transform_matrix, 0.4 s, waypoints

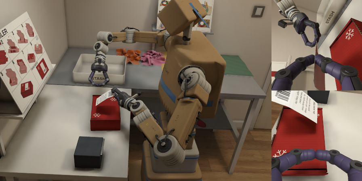R 455 -72 942, 3 77 -64, 100 -1 4, 0, tips 0 -9 129, 0 4 130. L 364 51 977, 49 -85 -18, -37 -2 -93, 0, tips 0 3 145, 0 -8 146. Base. Camera 352 1181 1680, -7 -85 -52, -100 5 6
right matrix: -0.030 0.999 0.033 0.455 0.640 -0.006 0.768 -0.072 0.768 0.045 -0.639 0.942; gripper: 0.000; thumb: 0.000 -0.009 0.129; index: 0.000 0.004 0.130
left matrix: -0.790 -0.372 0.487 0.364 -0.519 -0.018 -0.855 0.051 0.327 -0.928 -0.179 0.977; gripper: 0.000; thumb: 0.000 0.003 0.145; index: 0.000 -0.008 0.146
base: 0.000 0.000 0.000

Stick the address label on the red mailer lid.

right matrix: -0.031 0.999 0.033 0.455 0.640 -0.006 0.769 -0.072 0.768 0.045 -0.639 0.942; thumb: 0.000 -0.008 0.128; index: 0.000 0.002 0.129
left matrix: -0.780 -0.375 0.502 0.378 -0.535 -0.016 -0.844 -0.003 0.325 -0.927 -0.188 0.959; thumb: 0.000 -0.010 0.137; index: 0.000 0.014 0.134
